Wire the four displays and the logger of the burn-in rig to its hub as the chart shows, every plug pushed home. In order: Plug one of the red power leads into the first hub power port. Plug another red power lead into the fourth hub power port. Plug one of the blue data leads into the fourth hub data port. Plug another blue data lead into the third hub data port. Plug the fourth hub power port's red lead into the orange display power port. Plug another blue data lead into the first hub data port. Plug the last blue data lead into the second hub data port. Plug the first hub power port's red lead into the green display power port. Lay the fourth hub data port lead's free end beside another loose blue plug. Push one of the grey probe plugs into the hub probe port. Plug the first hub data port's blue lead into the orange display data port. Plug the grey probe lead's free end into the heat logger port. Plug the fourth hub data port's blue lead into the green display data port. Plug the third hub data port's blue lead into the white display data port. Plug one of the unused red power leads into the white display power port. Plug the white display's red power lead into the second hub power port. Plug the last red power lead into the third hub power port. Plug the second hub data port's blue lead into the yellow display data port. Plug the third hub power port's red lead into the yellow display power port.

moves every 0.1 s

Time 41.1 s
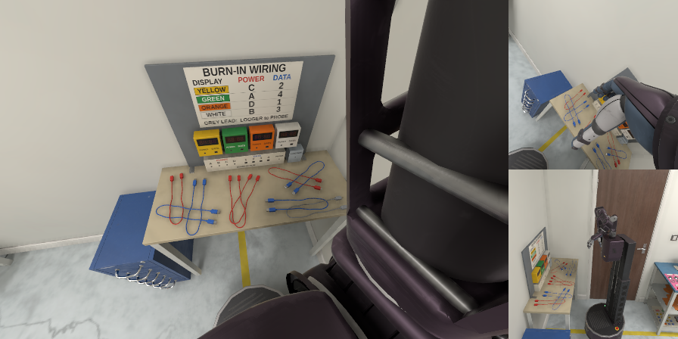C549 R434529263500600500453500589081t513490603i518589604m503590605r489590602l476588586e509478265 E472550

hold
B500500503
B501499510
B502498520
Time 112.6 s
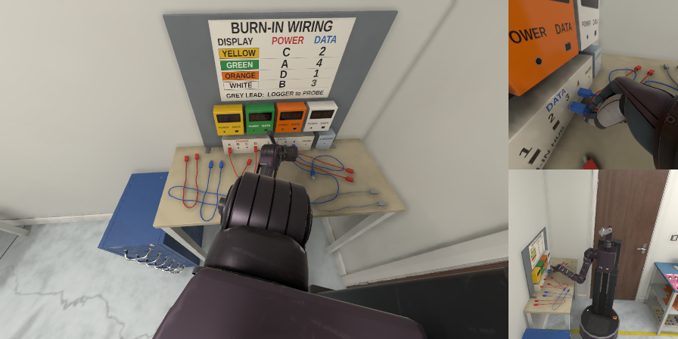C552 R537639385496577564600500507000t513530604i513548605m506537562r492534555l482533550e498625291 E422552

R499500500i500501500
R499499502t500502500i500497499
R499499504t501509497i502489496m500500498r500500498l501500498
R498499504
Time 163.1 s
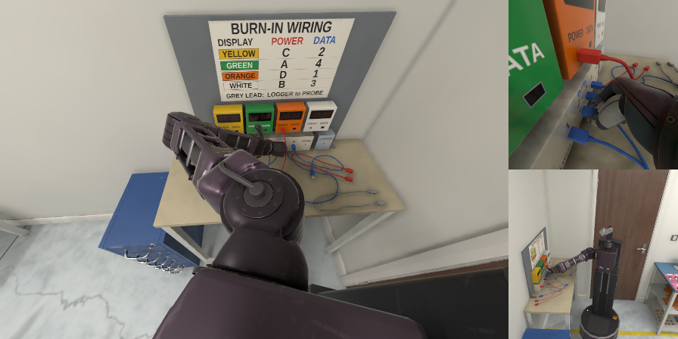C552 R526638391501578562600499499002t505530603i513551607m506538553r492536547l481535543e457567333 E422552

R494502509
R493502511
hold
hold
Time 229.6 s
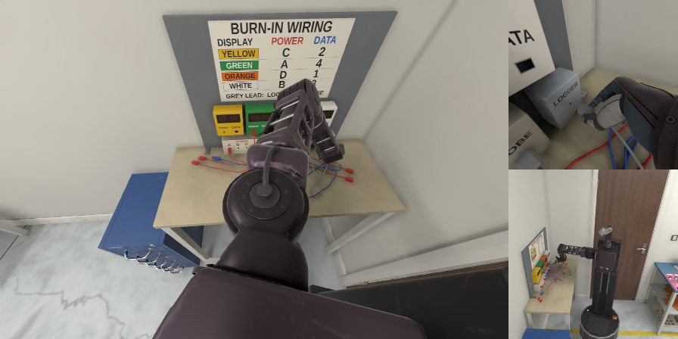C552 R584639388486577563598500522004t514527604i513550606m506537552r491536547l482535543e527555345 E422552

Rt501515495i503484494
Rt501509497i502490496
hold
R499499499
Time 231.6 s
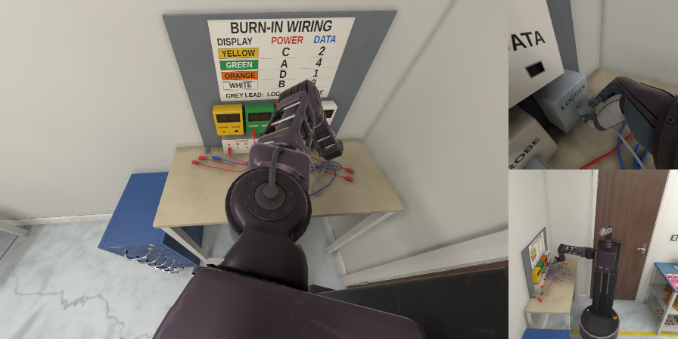C552 R584638392485576563597500524004t514527604i513550606m506537552r491536547l482535543e527556345 E422552

R495500506t503528487i506470484
R495500506t503529486i507469483
R494499507
R494499508
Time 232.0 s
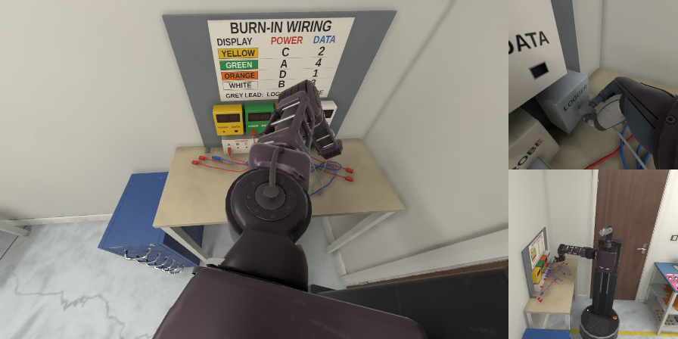C552 R584638394485576563597500523004t513528604i513550606m506537552r491536547l482535543e527556346 E422552

R493500509
R493501510
R492501510e499503499
R493500508e499503499
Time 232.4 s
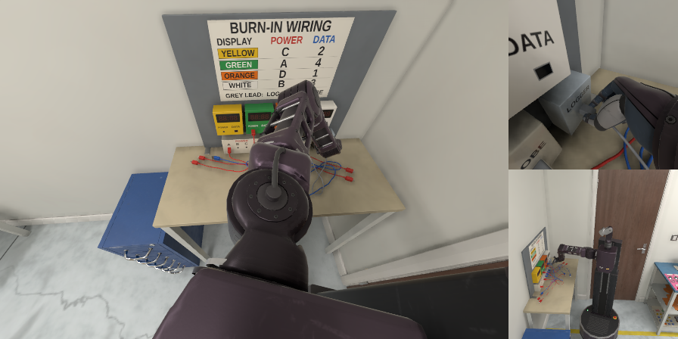C552 R583638395485577563597500523003t512528604i513550606m506537552r491536547l482535543e526556346 E422552

Re499502500
R493500507
hold
Rt504522491i505475488
R496499503t501508498i501491497
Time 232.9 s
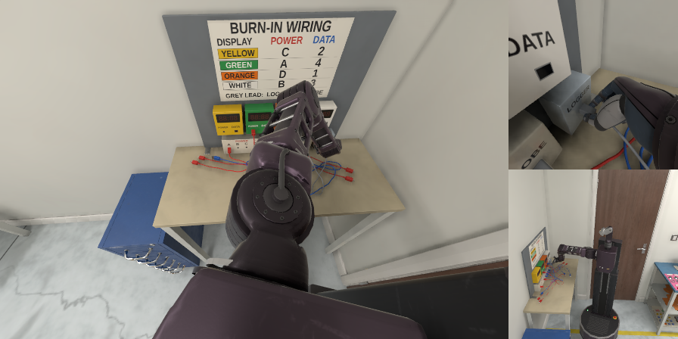C552 R583638395485577562597500523003t512528603i513551606m506537552r491536547l482535543e526556346 E422552

R498499499500500500500t500499500i500501500
R499499499500500500500t500497500i500502500
R499498499t500495500i499504500
R499490493t500491501i500507499m500499504r500500501l501498502
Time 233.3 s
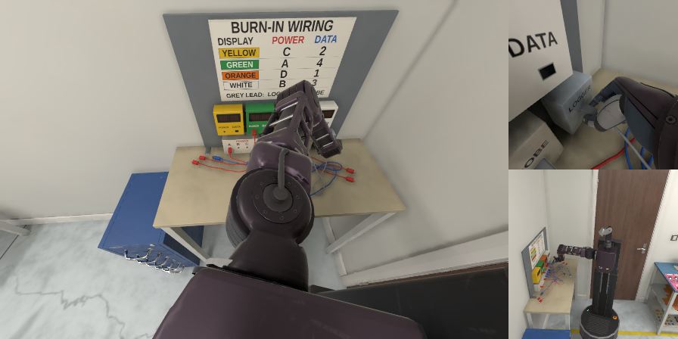C552 R584638394485577563597500523008t512525604i512555606m506537552r491536547l482535543e526556345 E422552

R498482487500501500500t500494501m500499503r500498505l500499502
R493478480500507500500i500503499m500499506r500499504l500498504e473489508
R486480474500513500500m500500505
R482486471500517500500i500499500m500500505r500498503
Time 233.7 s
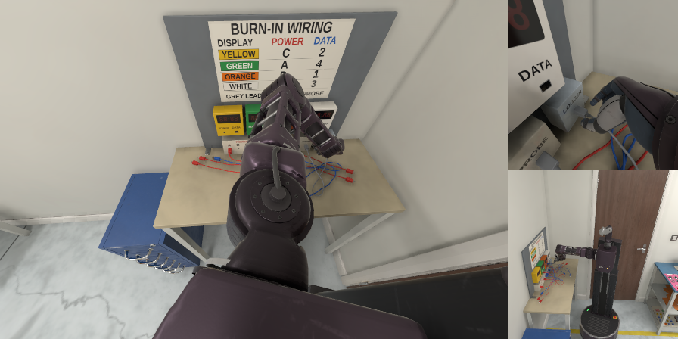C552 R581632387491577564599500514016t512519605i512560605m506536558r492535551l482533547e515553348 E422552

R481491471500518500500i500499500m499500504r500498503l501500501
R481496473500518500500m499500502l501500501
R482500475500517500500r500500501l500500501
R486502480500513500500m500501501r500501501l500500501
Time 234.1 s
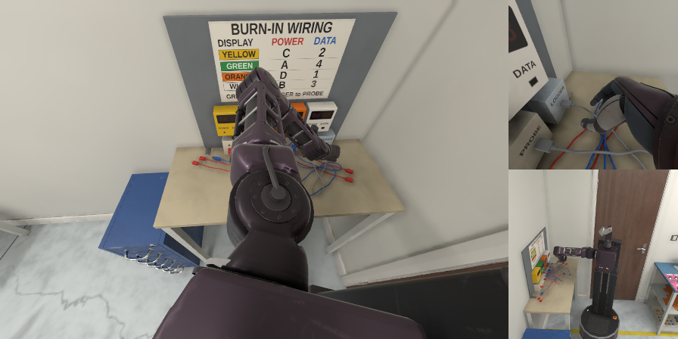C552 R575629376507576564599500489016t512519605i512560605m505536562r492533554l482533548e501551349 E422552

R491501486499509500500l500500501
R495501492r500501501l500500501
R498500497500502500500l500500501
hold
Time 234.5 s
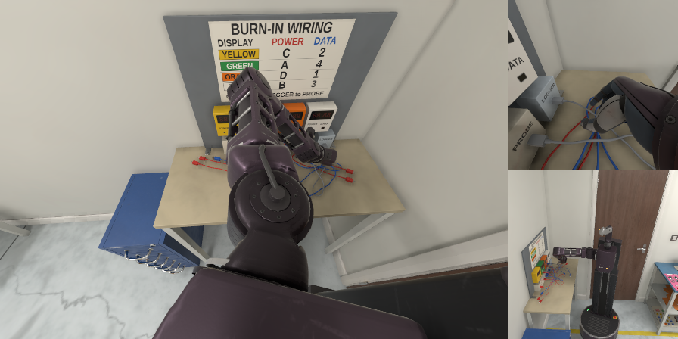C552 R573630372512577563598500481016t512519605i512560605m505537562r492534555l482533549e497551349 E422552

R499499499
R499499499
hold
R499499500e483519497
Re475530495
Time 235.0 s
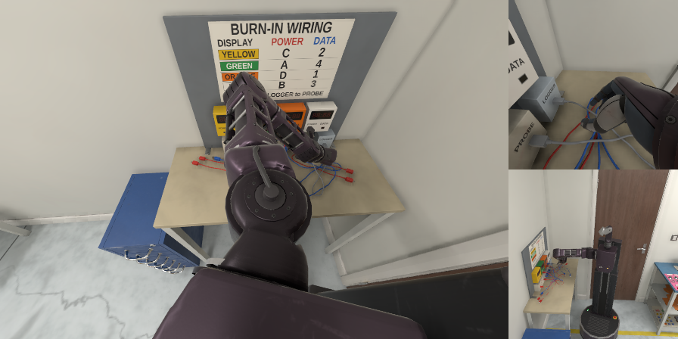C552 R572630372512577563598500481016t512519605i512560605m505537562r492534555l482533550e494553349 E422552

Re477533493
R499499499500500500500e481530492
Re483532490
Re484533488
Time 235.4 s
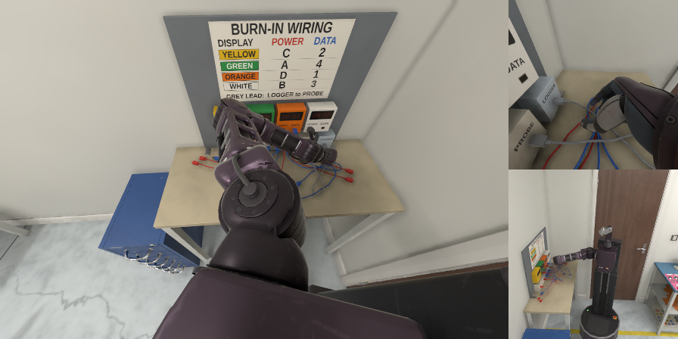C552 R573630372512577563598500481016t512519605i512560605m505537562r492534555l482533550e485567345 E422552

Re486534486
Re488536484
Re491538481
Re494541478
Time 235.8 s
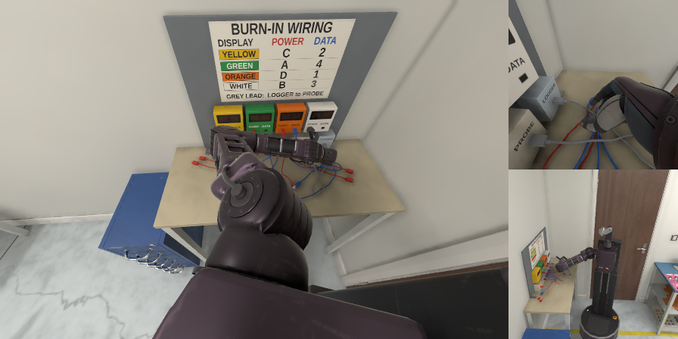C552 R573630372512577563598500481016t512519605i512560605m505537562r492534555l482533550e480582338 E422552

Re498542475
Re503543471
Re508543468
R500500499e512539470
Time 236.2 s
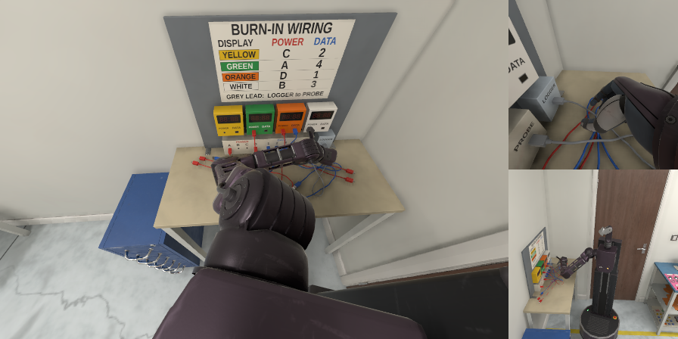C552 R573630372512577563598500481016t512519605i512560605m505537562r492534555l482533550e480600326 E422552

Re509523481
hold
hold
hold
R499499499
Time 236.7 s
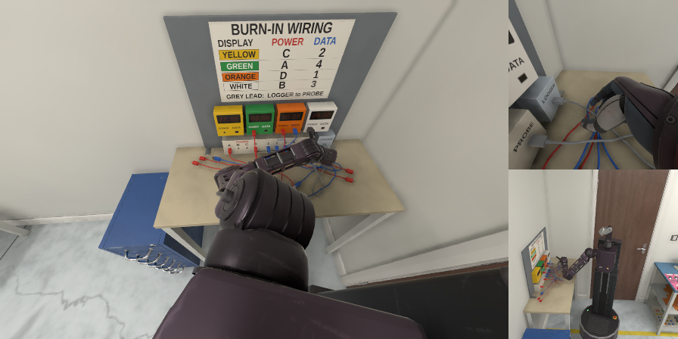C552 R573630372512577563598500481016t512519605i512560605m505537562r492534555l482533550e483605322 E422552

R498499500 B499500501
R496499501 B497501501
R494499502 B495501500
R493499502 B493502500
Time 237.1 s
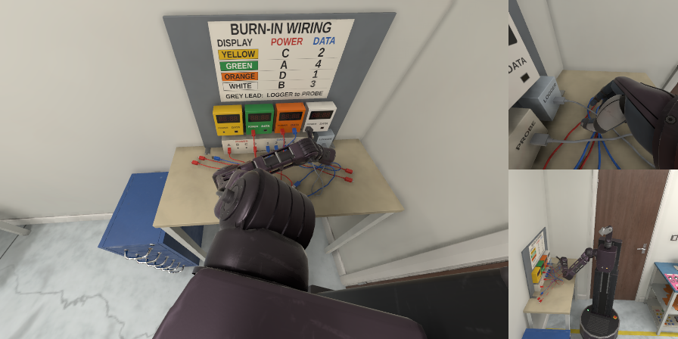C552 R571630373512577563598500481016t512519605i512560605m505537562r492534555l482533550e481605322 E422552

R492500503 B491503500
R490500504 B489503500
R488499504 B488503500
R487500506 B487503500
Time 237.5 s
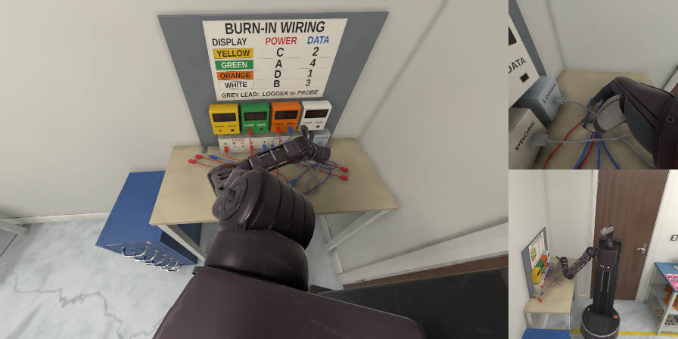C552 R567630375512577563598500481016t512519605i512560605m505537562r492534555l482533550e477603322 E422552

R486500506 B486504500
R486499506 B485504500
R485499506 B484504500
R485499507 B484504500
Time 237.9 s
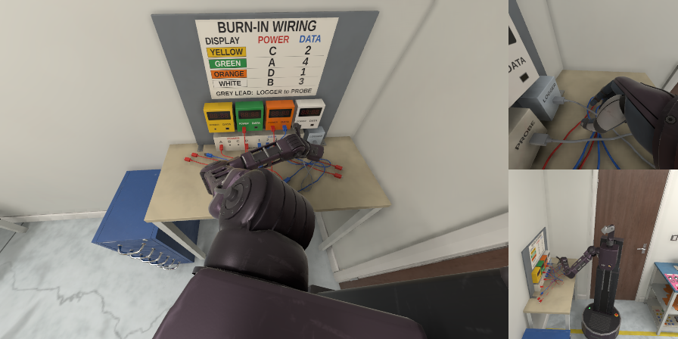C552 R561630378512577563598500481016t512519605i512560605m505537562r492534555l482533550e473601322 E422552

R485500507 B485505500
R485500507 B485505500
R485499506 B485504501
R486499506 B486503501
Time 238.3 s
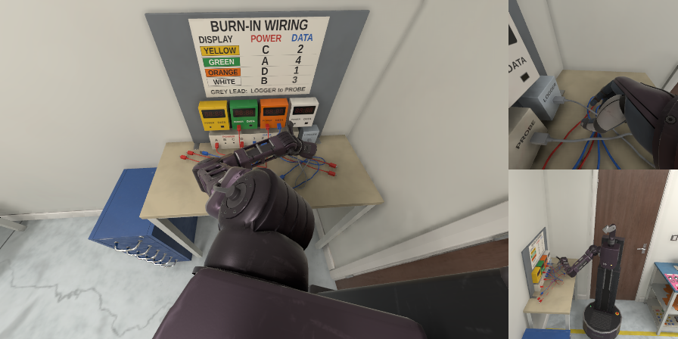C552 R555630381512577563598500481016t512519605i512560605m505537562r492534555l482533550e468598323 E422552

R488500506 B487503500
R489500505 B488503500
R490499504 B490503500
R491499503 B492503500
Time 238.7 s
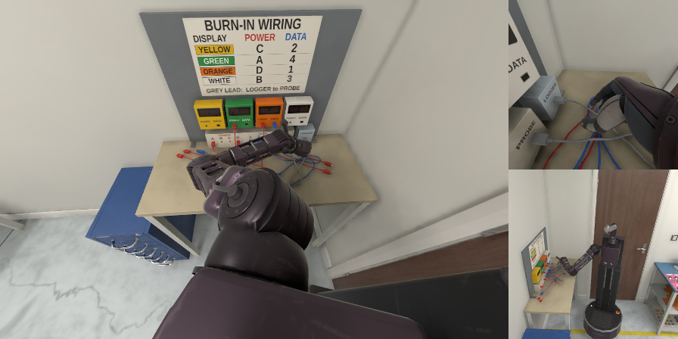C552 R550630384512577563598500481016t512519605i512560605m505537562r492534555l482533550e465595323 E422552

R493499502 B494502500
R495499501 B495501500
hold
R499500500
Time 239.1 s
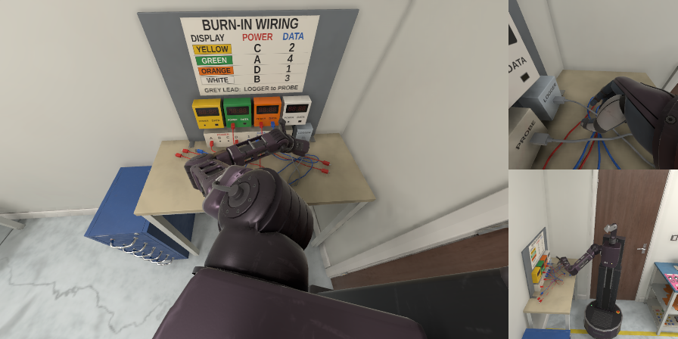C552 R549630384512577563598501481016t512519605i512560605m505537562r492534555l482533550e464594322 E422552

hold
hold
hold
hold
R499499498500496500500
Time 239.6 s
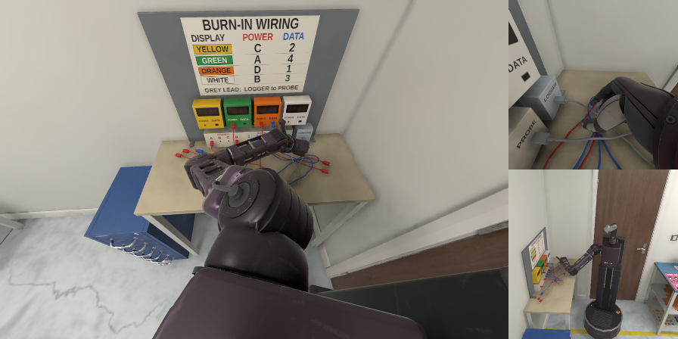C552 R549630384512577563598500481016t512519605i512560605m505537562r492534555l482533550e464594322 E422552

R498499496500491500500
R498499494501487500500
R497499493501483500500
R496499493501481500500t501500500
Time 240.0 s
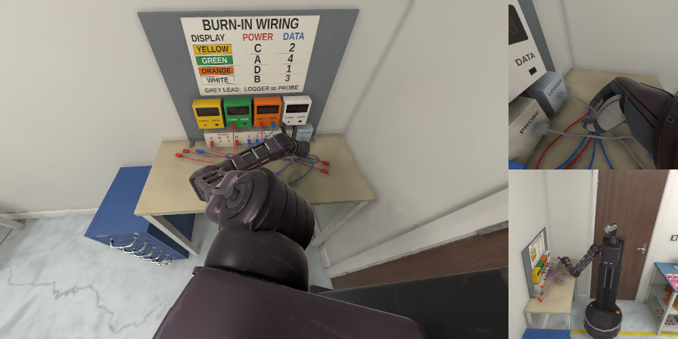C552 R548630383501576565600500498016t512519605i512560605m505537562r492534555l482533550e468602316 E422552

R496498493501480500500
R496498493501480500500
R496499493501480500500
R496499493501480500500
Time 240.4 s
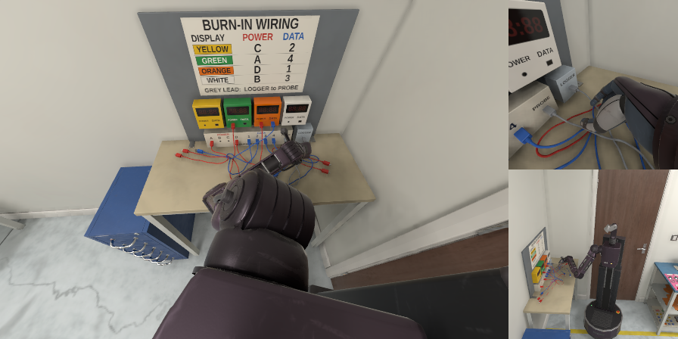C552 R545629380483576563596500527016t513519605i512560605m505537562r492534555l482533550e477613308 E422552

R497499493501480501500
R497499493501480501500
R496499494501480501500
R496499494501480500500e537515482
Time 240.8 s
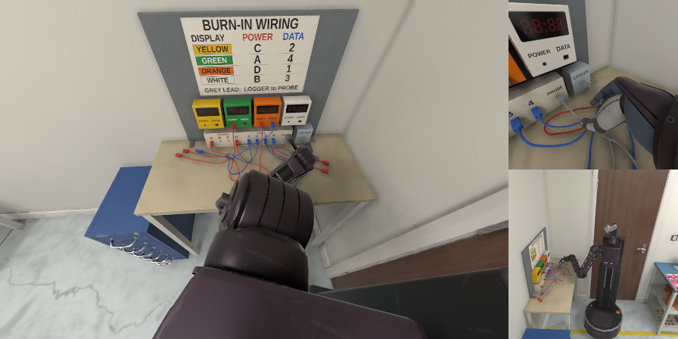C552 R543629378465575556585500553016t513519605i512560605m505537562r492534555l482533550e488619302 E422552

R495499494501480500500e545516475
R496499494501480501500e549512473
R496499494501480501500e550507475
R496499494500480501500e550503477
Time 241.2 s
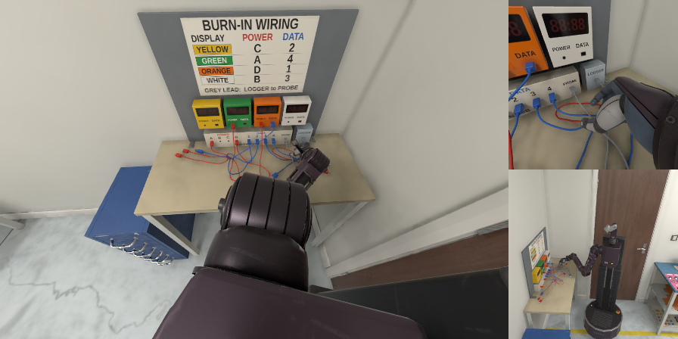C552 R541629375450574544566500575016t513519605i512560605m505537562r492534555l482533550e507625292 E422552

R495499495500481501500e549499480
R495499495501481501500e548494482
R494500495501480501500e546490484
R494499495501480501500e544486488
